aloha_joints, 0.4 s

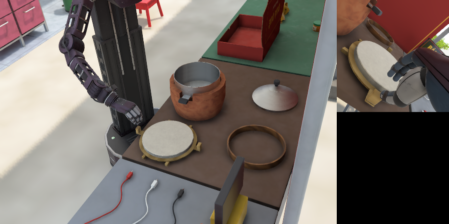R joints 23 43 -28 63 103 -30 -65, 565 -303 76, 34 17 -93, 82 43 38, 26, tips 12 20 104, 18 59 105, 3 59 105, -10 59 102, -23 61 91. Torso joints 789. Base. Camera 1605 -790 1015, -66 41 -63, 58 81 -9
[0.401, 0.746, -0.491, 1.096, 1.803, -0.516, -1.132, 0.32, 0.012, 0.020, 0.104, 0.018, 0.059, 0.105, 0.003, 0.059, 0.105, -0.010, 0.059, 0.102, -0.023, 0.061, 0.091, 0.789, 0.000, 0.000, 0.000]

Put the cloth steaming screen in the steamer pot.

[0.426, 0.680, -0.450, 0.975, 1.841, -0.557, -1.261, 0.32, 0.012, 0.020, 0.104, 0.018, 0.059, 0.105, 0.003, 0.059, 0.105, -0.010, 0.059, 0.102, -0.023, 0.061, 0.091, 0.789, 0.000, 0.000, 0.000]
